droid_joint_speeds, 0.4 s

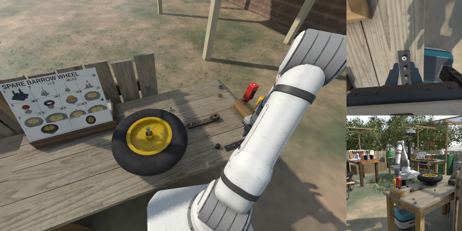R joints 43 36 118 0 26 33, 397 -317 59, 0 1 -100, -97 -22 0, 24. Torso joints 528. Base. Head -7 49. Camera 1 139 757, 65 -8 -75, -13 -99 0

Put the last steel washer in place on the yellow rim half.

[0.02, 0.05, -0.02, -0.01, -0.03, -0.01, 0.78, 0.000, 0.000, 0.000, 0.000, 0.00, 0.00]
